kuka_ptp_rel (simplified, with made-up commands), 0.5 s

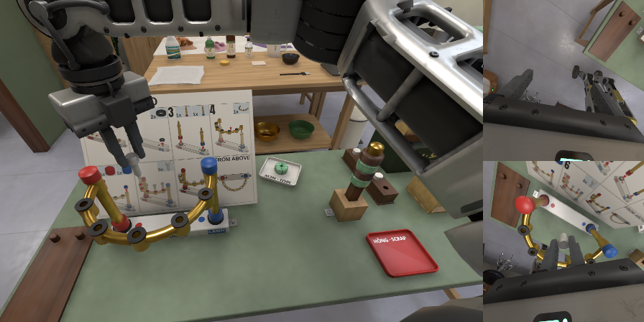R joints 109 6 -98 76 -70 89 -138, 455 29 1106, 0 0 -100, 45 -89 0, 20. L joints 7 112 2 102 114 -93 12, 342 455 1150, 0 0 -100, 0 -100 0, 110. Torso joints 464. Base. Head -23 41. Camera 118 -33 1345, 69 -29 -66, -39 -92 0

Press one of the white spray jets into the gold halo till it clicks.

R: PTP_REL {A1 -1.12, A2 -15.31, A3 2.06, A4 -13.91, A5 -0.50, A6 1.70, A7 -6.40}
R: GRIP(0.0)
L: PTP_REL {A1 -0.14, A2 0.07, A3 0.12, A4 0.01, A5 0.05, A6 0.04, A7 0.05}
